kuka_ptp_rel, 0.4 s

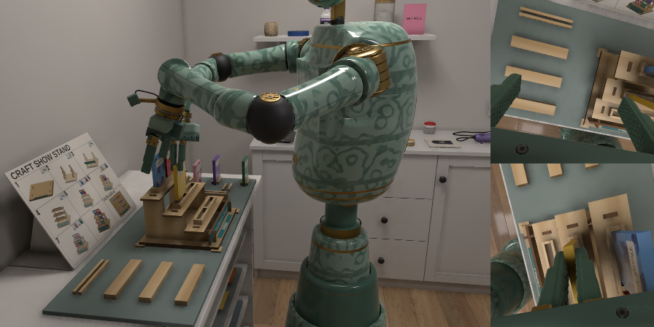R joints 87 15 -95 85 -116 76 -25, 489 32 229, 9 31 -95, 96 -27 1, 10. L joints 78 41 -71 101 -145 105 8, 532 186 299, 32 -9 -94, -26 -97 0, 108. Torso joints 439. Base. Camera 418 1273 636, -9 -95 -31, -99 10 -2

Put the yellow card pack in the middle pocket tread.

R: PTP_REL {A1 -1.08, A2 -0.33, A3 -0.39, A4 -0.84, A5 -0.44, A6 -0.97, A7 -0.06}
R: GRIP(0.0)
L: PTP_REL {A1 -0.02, A2 0.05, A3 0.02, A4 0.03, A5 0.02, A6 -0.02, A7 -0.01}
